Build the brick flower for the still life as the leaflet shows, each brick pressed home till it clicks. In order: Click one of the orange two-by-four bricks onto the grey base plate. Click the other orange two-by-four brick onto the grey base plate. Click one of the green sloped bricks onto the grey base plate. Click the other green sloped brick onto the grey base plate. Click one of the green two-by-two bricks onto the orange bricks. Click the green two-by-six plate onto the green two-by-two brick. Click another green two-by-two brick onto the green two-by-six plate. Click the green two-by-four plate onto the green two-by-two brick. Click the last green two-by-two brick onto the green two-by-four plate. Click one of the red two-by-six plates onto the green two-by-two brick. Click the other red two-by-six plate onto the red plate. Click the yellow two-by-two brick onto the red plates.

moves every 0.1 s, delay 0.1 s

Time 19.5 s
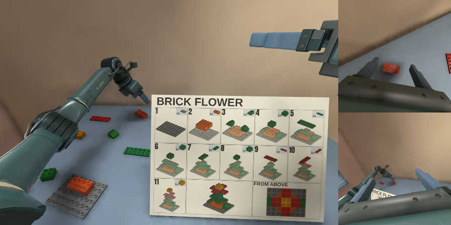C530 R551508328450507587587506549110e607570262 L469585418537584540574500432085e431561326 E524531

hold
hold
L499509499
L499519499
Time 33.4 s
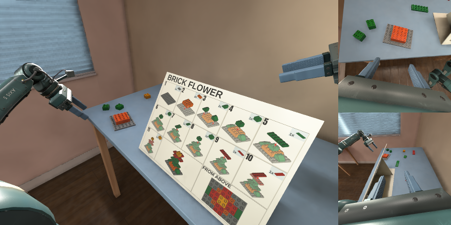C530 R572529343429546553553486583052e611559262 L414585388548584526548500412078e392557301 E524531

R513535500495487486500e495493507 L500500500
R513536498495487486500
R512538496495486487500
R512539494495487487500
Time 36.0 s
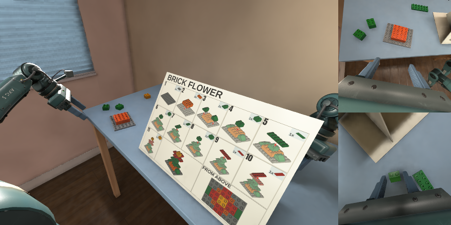C530 R590600331464593491475500597045e611560262 L414585388548584526548500412078e392557301 E524531

hold
hold
R500500501499500500460
R500500501499500500460
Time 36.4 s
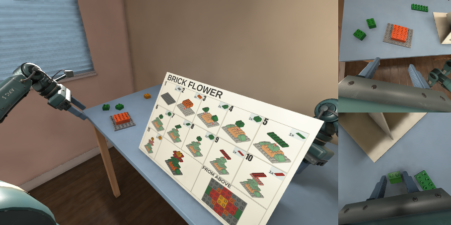C530 R590602331464593491475500597045e611561261 L414585388548584526548500412078e392557301 E524531

R499500500500500500460
hold
hold
hold
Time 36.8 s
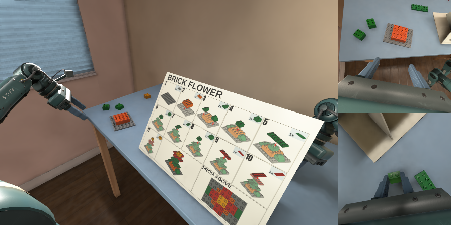C530 R590602331464593490475500597030e610561262 L414585388548584526548500412078e392557301 E524531

R500491500
R501481498
R504472489e512487491
R509469477500501501500e523482480
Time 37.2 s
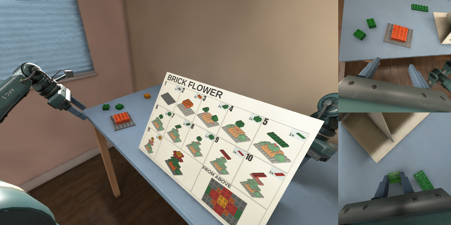C530 R590597330464593490475500597030e611559262 L414585388548584526548500412078e392557301 E524531

R513473464500503501500e531484467
R515481456500503501500e531492458
R516484452499503501500e528494454
R517485452499503500500e524489455
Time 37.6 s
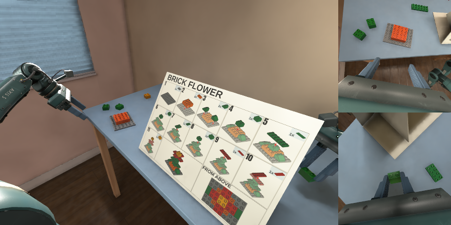C530 R596586314464593493478499598030e623554248 L414585388548584526548500412078e392557301 E524531

R517485452499503500500e520489454
R517485451499503501500e516492453
R517485451499502501500e513492451
R516485452500502500500
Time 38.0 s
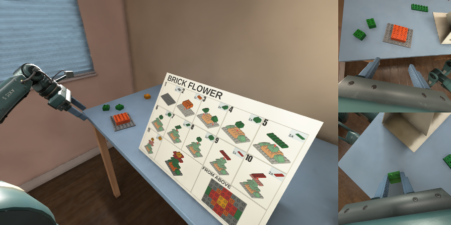C530 R603580293463593493483500598030e632550227 L414586388548584526548500412078e392557301 E524531

R511484452500503500500
R504483452499504501500
R488484458499505501500
R471486468499506500500
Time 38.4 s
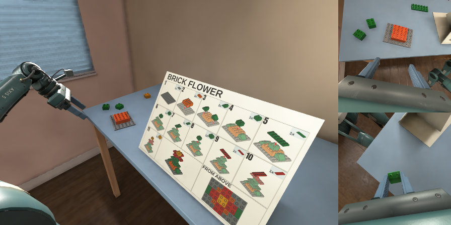C530 R607572272463593496488500599030e635545206 L414585388548584526548500412078e392557301 E524531

R458491484500505500500
R450496500500504501500
R448499510500503501500
R449500515500503501500
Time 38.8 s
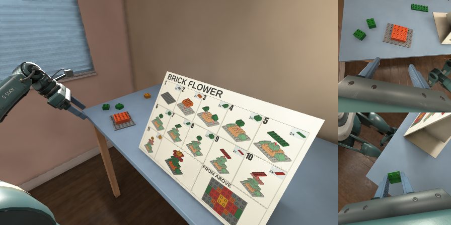C530 R588569267463593498495501600030e635544201 L414585388548584526548500412078e392557301 E524531

R449501517500503501500e499501543
R449502518500503501500e496498546
R449502518500503500500
R449502517500503500500
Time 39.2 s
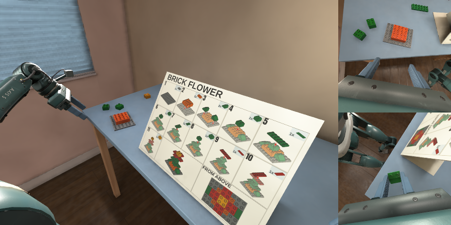C530 R566570274463593499500501600030e634545220 L414585388548584526548500412078e392557301 E524531

R450502517501503500500
R450502517501503501500
R451502517500503501500
R454502516500503500500
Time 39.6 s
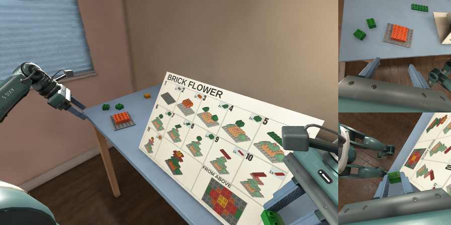C530 R544571281463593501504501600030e627544243 L414585388548584526548500412078e392557301 E524531

R464501513
R476501508501501501500
R489501504
hold
